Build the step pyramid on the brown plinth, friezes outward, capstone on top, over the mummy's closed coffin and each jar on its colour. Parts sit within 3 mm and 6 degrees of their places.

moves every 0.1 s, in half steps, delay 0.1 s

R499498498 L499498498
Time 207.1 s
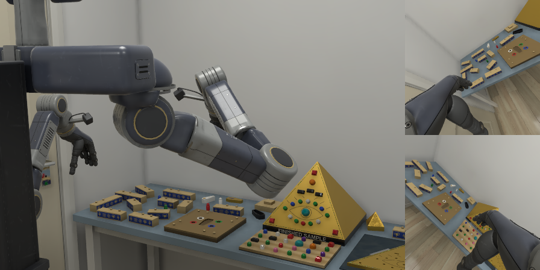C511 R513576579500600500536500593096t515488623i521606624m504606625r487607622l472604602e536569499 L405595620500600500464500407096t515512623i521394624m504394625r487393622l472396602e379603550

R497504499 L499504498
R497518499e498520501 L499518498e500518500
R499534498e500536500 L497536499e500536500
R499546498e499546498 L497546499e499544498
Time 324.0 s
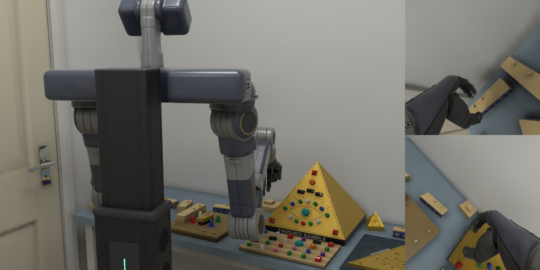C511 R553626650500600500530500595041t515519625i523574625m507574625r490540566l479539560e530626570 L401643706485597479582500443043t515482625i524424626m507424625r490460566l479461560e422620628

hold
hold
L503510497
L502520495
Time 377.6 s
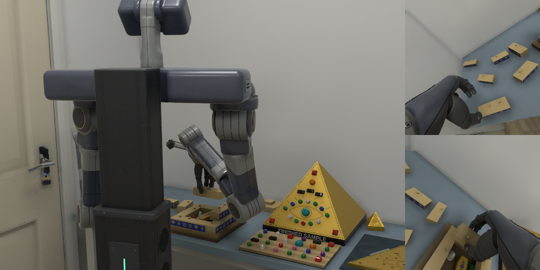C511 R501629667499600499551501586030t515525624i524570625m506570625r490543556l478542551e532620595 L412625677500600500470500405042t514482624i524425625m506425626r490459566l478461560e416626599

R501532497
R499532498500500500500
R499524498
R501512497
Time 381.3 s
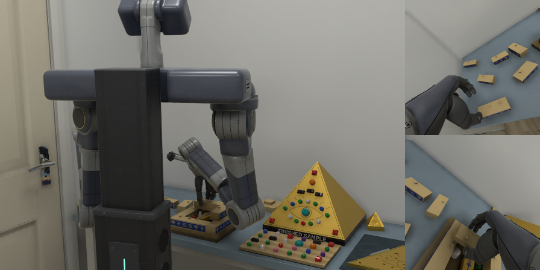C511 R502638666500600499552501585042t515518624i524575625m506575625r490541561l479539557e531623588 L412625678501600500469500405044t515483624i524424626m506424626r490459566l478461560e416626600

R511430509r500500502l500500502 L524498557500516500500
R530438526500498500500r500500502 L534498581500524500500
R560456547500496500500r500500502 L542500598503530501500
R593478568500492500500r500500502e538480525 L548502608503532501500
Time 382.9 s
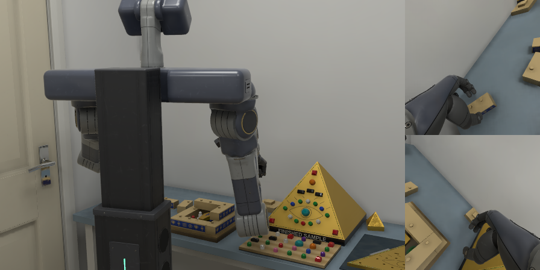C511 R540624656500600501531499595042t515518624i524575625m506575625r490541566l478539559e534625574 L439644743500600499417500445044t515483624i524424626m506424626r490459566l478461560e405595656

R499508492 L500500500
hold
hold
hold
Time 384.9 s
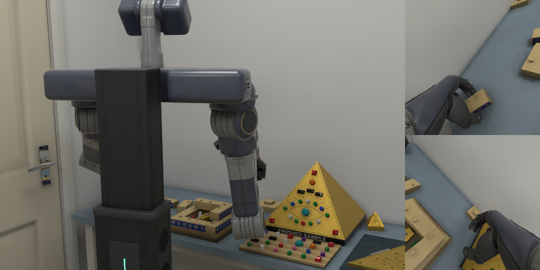C511 R540625654500600500531500595042t515518624i524575625m506575625r490541566l478539559e532626571 L439652743500600500417500445039t515480624i524427626m506427626r490459566l478461560e407596655

Lt500496500i500506500m500506500
Lt500499500
Lt500489498i499505499m500505498r500500499l501500499
Lt502476493i499509497m500509496r500500497l501500497
Lt503467489i498513496m499513494
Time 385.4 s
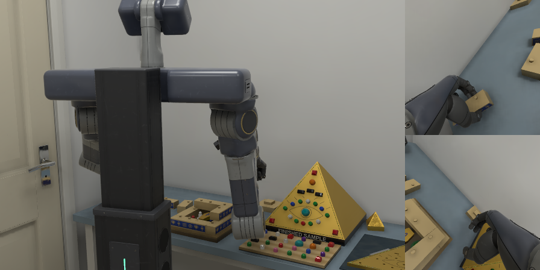C511 R540625654500600500531500595042t515518624i524575625m506575625r490541566l478539559e532626571 L439652743500600500417500445032t515479625i524432626m506432626r490459565l479461559e407596655

L501494497t503469490r500500497l501500497
L501486497t503469489i498516495m499516494r500500497
L501466496l501499498
L501438496m500515494r500500497l500500498
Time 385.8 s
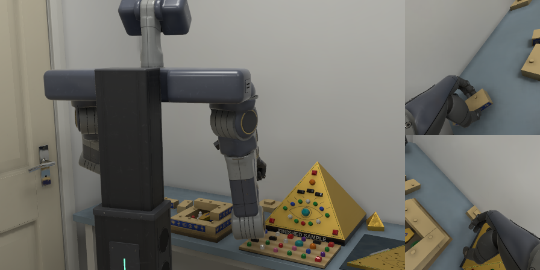C511 R540625654500600500531500595042t515518624i524575625m506575625r490541566l478539559e532626571 L439651743500600500417500445029t515476624i523431625m506432625r490460561l479461556e407596655

L503416490503504501500t502471491i499515496l500500498e480488503
L509406478501508502500t502472491m500514495r500499497l500500498
L522420452500516500500t502473491i499514496m499513495l500499498
L534448425499524498500t502475493i498513497
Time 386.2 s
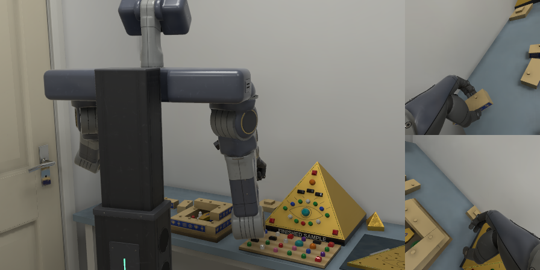C511 R540625654500600500531500595042t515518624i524575625m506575625r490541566l478539559e532626571 L440634741499600501415500447029t515476624i524432625m507432625r490459558l479461553e403595655

L545474402497532499500t502477493i498512497m499512496r499499499l500499499
L554490386498538501500t502478494m500511496r499499499l500499499
L557498377498542501500i499511497
L560500374498544501500r500499499l500499499e503538459
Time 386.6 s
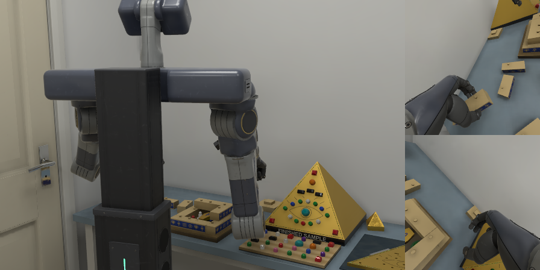C511 R540625654500600500531500595042t515518624i524575625m506575625r490541566l478539559e532626571 L449627722500600501405500468030t515476624i523432626m506431625r490458557l478459551e401603648

L560500374499544498500e504534463
L558502374497544499500t502477493i499512497
R499500498 L560502372498544501500t502476493m499512496
L560500374498544501500
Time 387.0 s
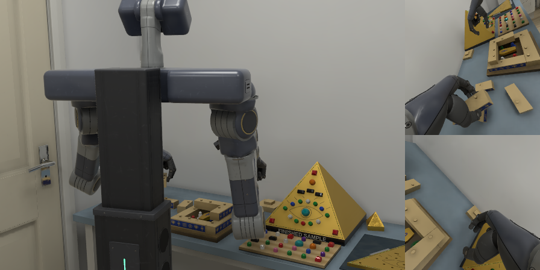C511 R540625654500600500531500595042t515518624i524575625m506575625r490541566l478539559e532626571 L462627695500600501400500500030t515476624i524432625m506432625r490457556l478458551e402611639

L560500374497544499500t502474492i498513496
L558500374497544499500
L553500384498540501500
L548500399498534501500m500513495
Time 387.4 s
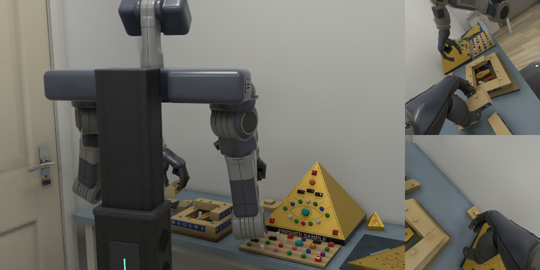C511 R540626654500600500531500595042t515518624i524575625m506575625r490541566l478539559e532626571 L475627667500600500405500532030t515476624i523432625m506432625r490457556l478458551e407616633

L537502422499526498500
L523506450499518498500
L512518473
L502532489498502501500
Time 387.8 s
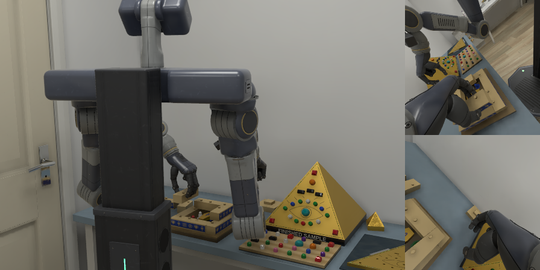C511 R540626654500600500531500595042t515518624i524575625m506575625r490541566l478539559e532626571 L483628650500600500414500551029t515476624i523432625m506432625r490457556l478458551e411618630

L499538496
L499534498e494506483
L499524498
L500514500
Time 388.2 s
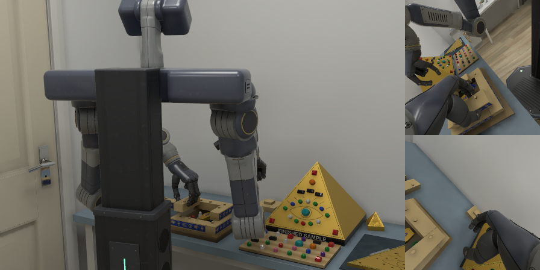C511 R540626654500600500531500595042t515518624i524575625m506575625r490541566l478539559e532626571 L484635649499600499415500552029t515476624i523432625m506432625r490457556l478458551e411620625

L499506498
hold
hold
hold
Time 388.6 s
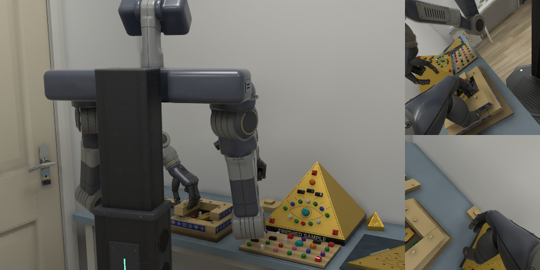C511 R540626654500600500531500595042t515518624i524575625m506575625r490541566l478539559e532626571 L484637649500600499414500552029t515476624i523432625m506432625r490457556l478458551e410621624

hold
hold
hold
hold
hold
hold
L497500499
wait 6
L504500501502500499500
L509500501
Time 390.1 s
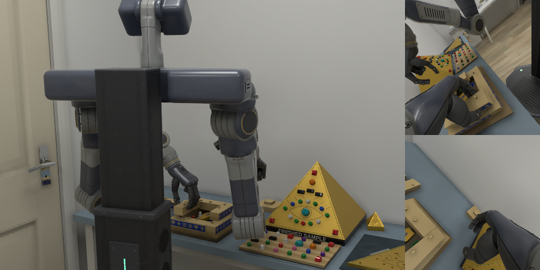C511 R540626654500600500531500595042t515518624i524575625m506575625r490541566l478539559e532626571 L483637649500600499414500552029t515476624i523432625m506432625r490457556l478458551e410621624

L508500499501500497500
L506500498
L502504499
L499510498t504474492
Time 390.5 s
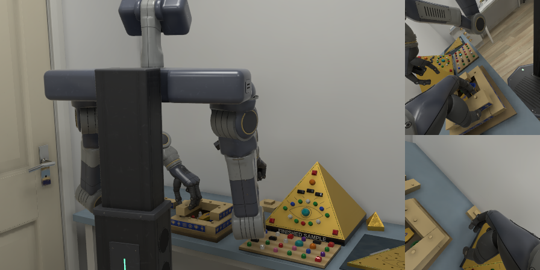C511 R540626654500600500531500595042t515518624i524575625m506575625r490541566l478539559e532626571 L485638649501600500414500552029t515476624i523432625m506432625r490457556l478458551e411621624

L499510498
L499508498
hold
hold
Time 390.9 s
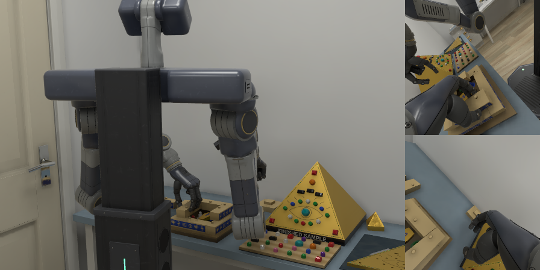C511 R540626654500600500531500595042t515518624i524575625m506575625r490541566l478539559e532626571 L485640649501600500414501552029t516476624i523432625m507432625r490457556l478458551e411621623

hold
Lt502473491
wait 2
L500494500
L500488500
L500486500499500503500
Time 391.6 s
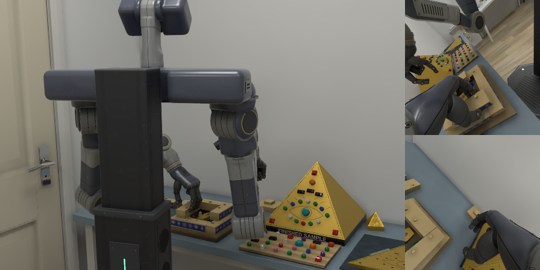C511 R540626654500600500531500595042t515518624i524575625m506575625r490541566l478539559e532626571 L485639649501600500414500552029t516476624i524432625m507432625r490457556l478458551e411621623

L500490500497500503500
L499496498496500501500
L499498498t502474492
hold
